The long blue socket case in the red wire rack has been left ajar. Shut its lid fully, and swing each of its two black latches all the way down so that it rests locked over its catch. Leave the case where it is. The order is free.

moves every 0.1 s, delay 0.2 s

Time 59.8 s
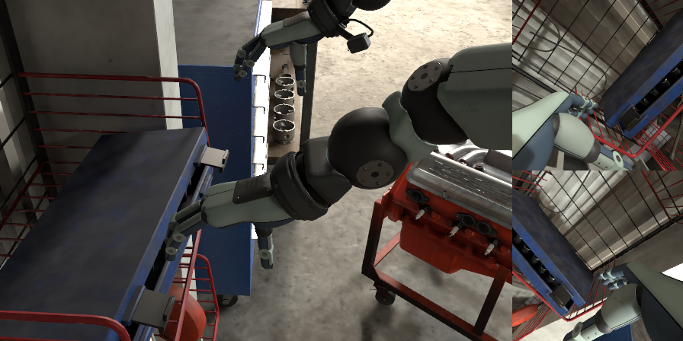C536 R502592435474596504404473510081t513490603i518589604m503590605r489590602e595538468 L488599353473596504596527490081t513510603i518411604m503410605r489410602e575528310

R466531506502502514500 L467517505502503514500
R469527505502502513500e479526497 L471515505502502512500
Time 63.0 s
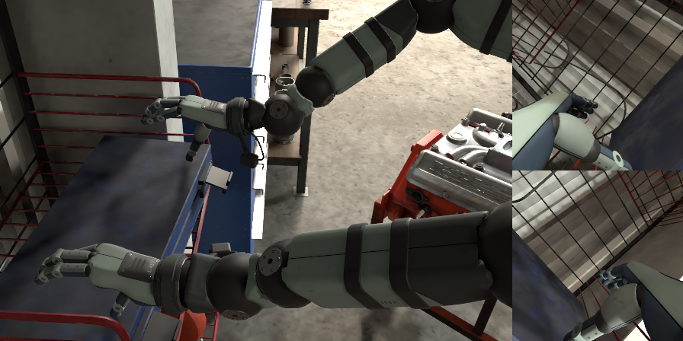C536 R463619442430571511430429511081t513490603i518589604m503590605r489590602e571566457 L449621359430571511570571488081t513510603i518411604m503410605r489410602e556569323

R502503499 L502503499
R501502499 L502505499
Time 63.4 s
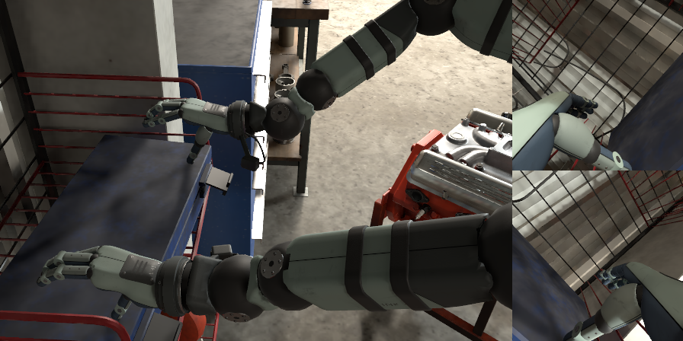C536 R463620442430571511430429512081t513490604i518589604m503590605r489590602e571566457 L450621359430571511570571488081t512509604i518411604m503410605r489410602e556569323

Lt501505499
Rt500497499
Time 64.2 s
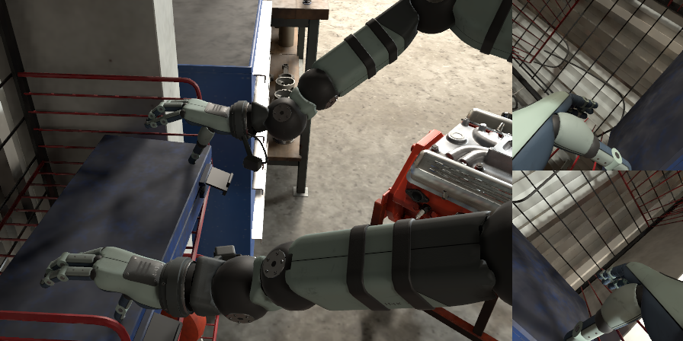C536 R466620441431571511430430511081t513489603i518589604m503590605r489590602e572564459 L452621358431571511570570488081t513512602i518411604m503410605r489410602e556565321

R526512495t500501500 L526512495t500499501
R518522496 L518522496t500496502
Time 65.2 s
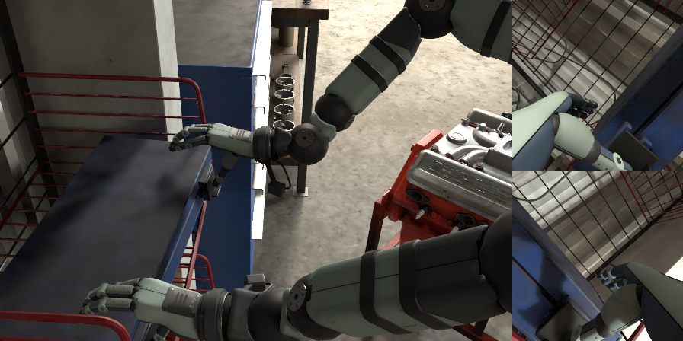C536 R473632440430571511430430512081t513488603i518589604m503590605r489590602e572569459 L460633357430571512570571489081t513512603i518411604m503410605r489410602e556569320

Rt500503501 L499500499t500496502
R499500499
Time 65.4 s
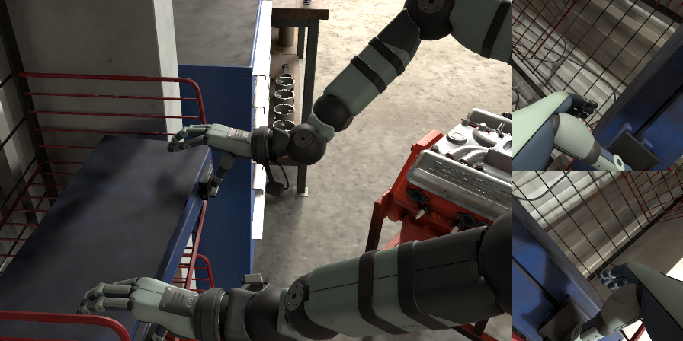C536 R473632440431571511430430511081t513488603i518589604m503590605r489590602e572569459 L459632357430571512570570489081t512514602i518411604m503410605r489410602e556569321

Lt501494502
Rt500504501
R501499500t500505501 L500499499t501493502
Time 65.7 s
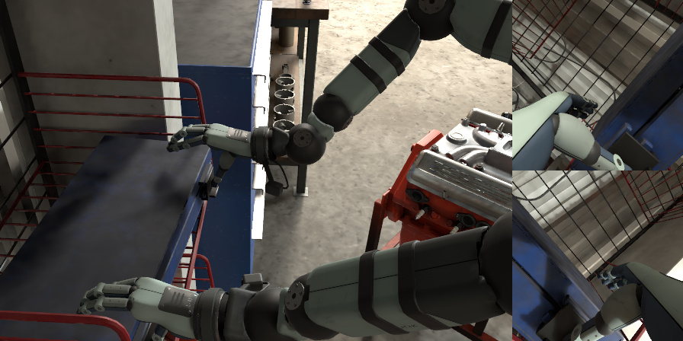C536 R473632440431571511430430511081t512488603i518589604m503590605r489590602e572569459 L459633357431571512570570489081t512513602i518411604m503410605r489410602e556569321

R509496498 L508496498
R518490497 L518491496t501493502e502484490
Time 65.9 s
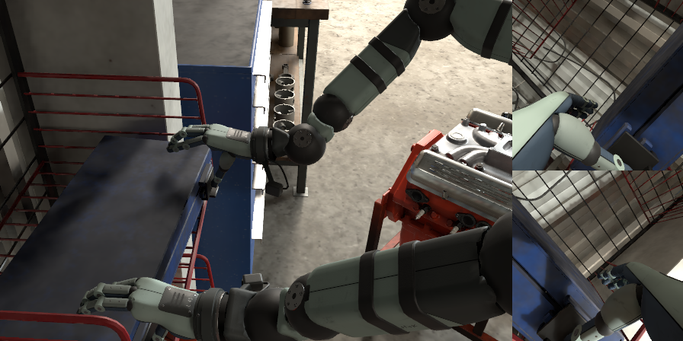C536 R473632440431571511430430511081t512488603i518589604m503590605r489590602e572569459 L459633357431571511570570489081t513513602i518411604m503410605r489410602e556569321

R530481494500500500500t500501501 L530481494500500500500e505471484
R539472493500500498500t500498500 L539472492500500499500t500501500
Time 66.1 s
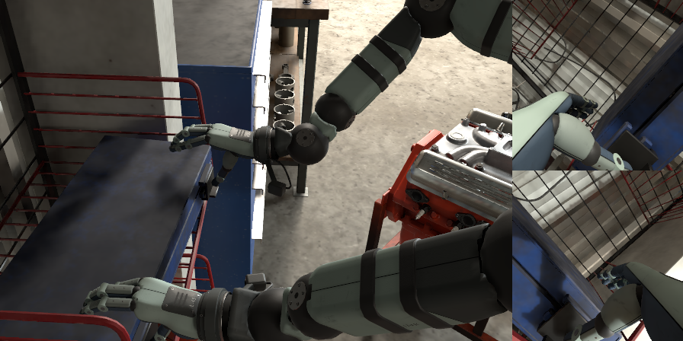C536 R476631439431571511430430511081t512492603i518589604m503590605r489590602e573567461 L462632357430571511570570489081t513508604i518411604m503410605r489410602e556565319

R543467492500500497500 L543467492499500497500t499504499
R541468492499500496500e529484525 L541467493499500496500
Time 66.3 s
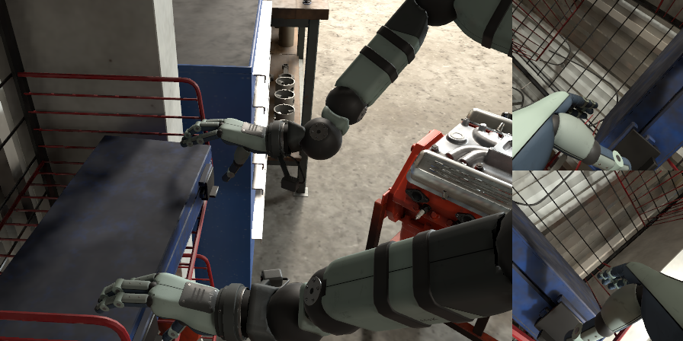C536 R484625438431572511429430512081t512491604i518589604m503590605r489590602e578561465 L470626355431571511571570488081t513507604i518411604m503410605r489410602e558557314

R534473493499500496500e527491523 L534472494500500496500
R526478495500500496500e522495518 L527478495500500496500
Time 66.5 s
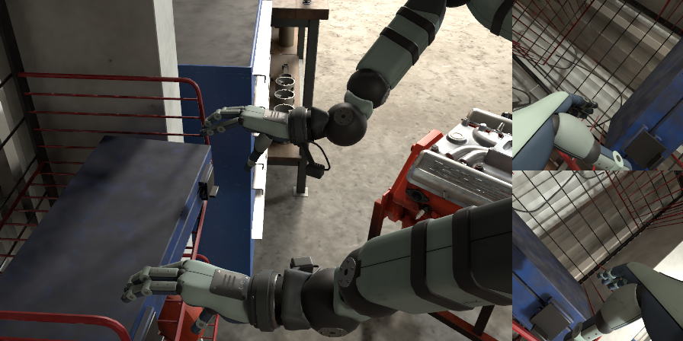C536 R493618437433574511427432512081t512490603i518589604m503590605r489590602e584557471 L479619354433573511572568488081t513510603i518411604m503410605r489410602e562548310

R517484497500500497500 L518485496499500497500
R511490498 L511490497499500498500
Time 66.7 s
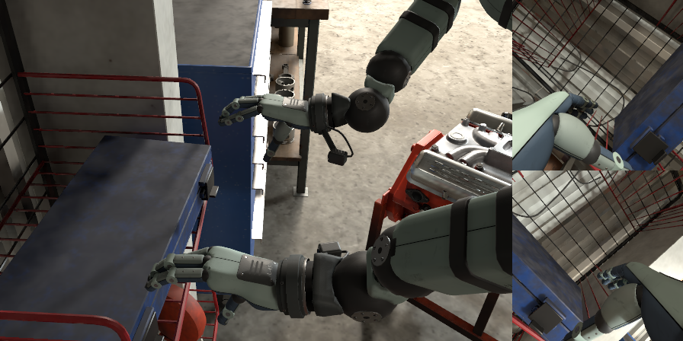C536 R499613436435575511426434512081t512490603i518589604m503590605r489590602e589555475 L485614353435575511574566488081t513510603i518411604m503410605r489410602e565542306

R506495498500500499500
L502498499
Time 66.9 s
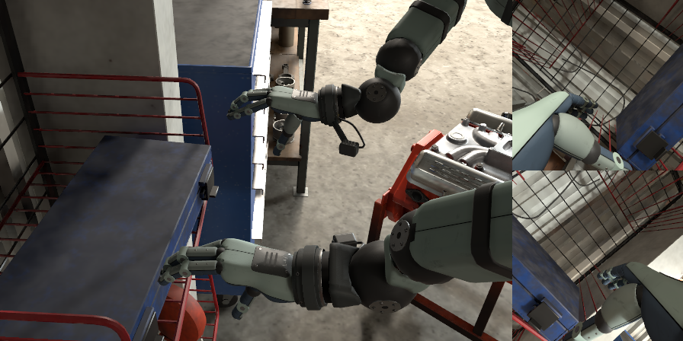C536 R501611436436576511425435512081t512490603i518589604m503590605r489590602e592555476 L488612353436576510575565487081t513510603i518411604m503410605r489410602e566540305

hold
hold
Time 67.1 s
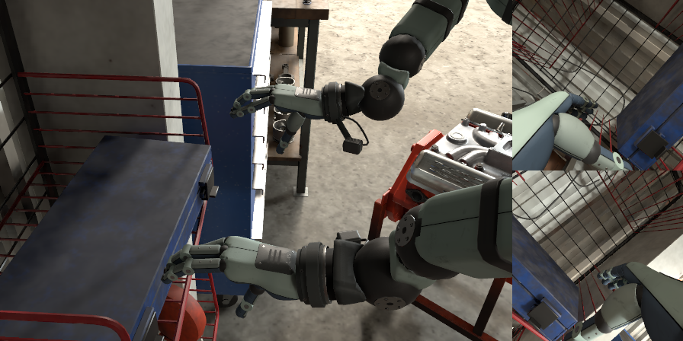C536 R501611435437577511424436512081t512490603i518589604m503590605r489590602e592555477 L488612353436576510575565487081t513510603i518411604m503410605r489410602e566540305

hold
hold
L502499499
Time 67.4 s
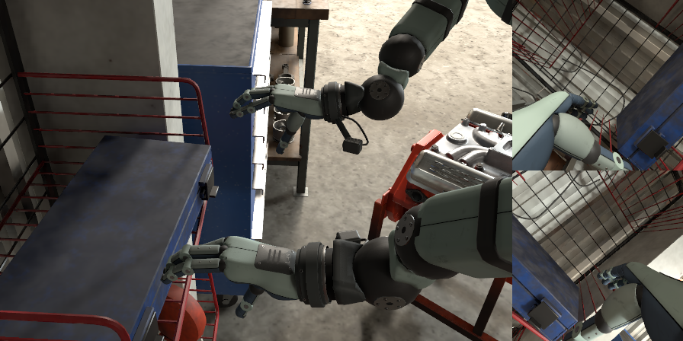C536 R501611435437577511424436512081t512490603i518589604m503590605r489590602e592555477 L488612353436576510575565487081t513510603i518411604m503410605r489410602e567539305

R502499499 L503499500
L502499500
hold
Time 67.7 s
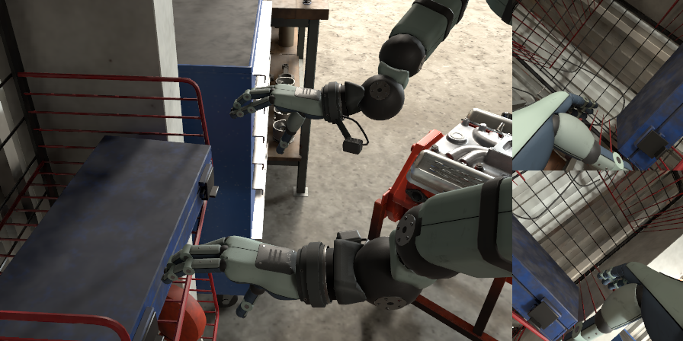C536 R502611435437577511424436512081t512490603i518589604m503590605r489590602e592555477 L488612353436576510575565487081t513510603i518411604m503410605r489410602e567539305

L501499499
hold
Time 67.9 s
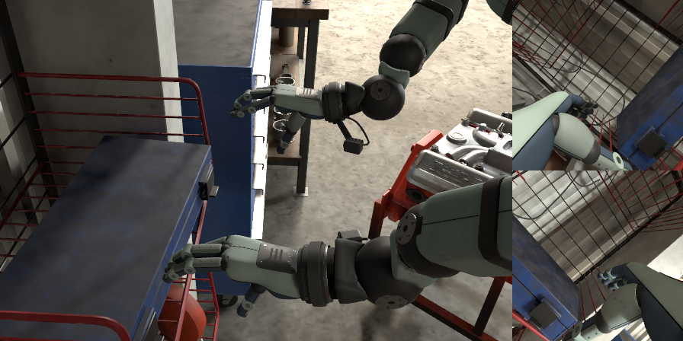C536 R502611435437577511424436512081t512490603i518589604m503590605r489590602e592555477 L488612353436576510575565487081t513510603i518411604m503410605r489410602e567539305

hold
hold
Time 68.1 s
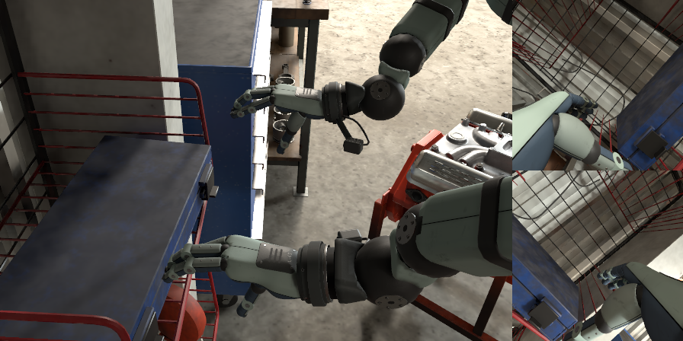C536 R502611435437577511424436512081t512490603i518589604m503590605r489590602e592555477 L488612353436576510575565487081t513510603i518411604m503410605r489410602e567539305

hold
hold
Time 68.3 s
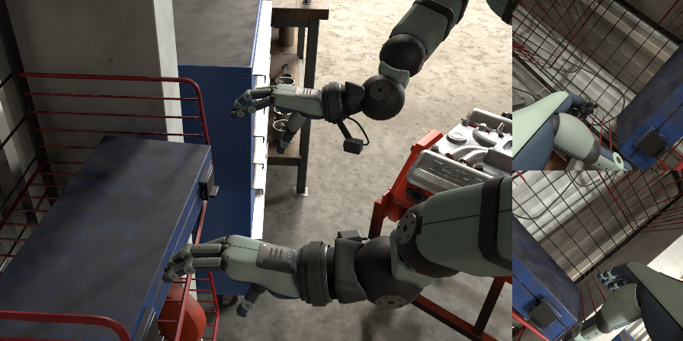C536 R502611435437577511424436512081t512490603i518589604m503590605r489590602e592555477 L488612353436576510575565487081t513510603i518411604m503410605r489410602e567539305

hold
hold
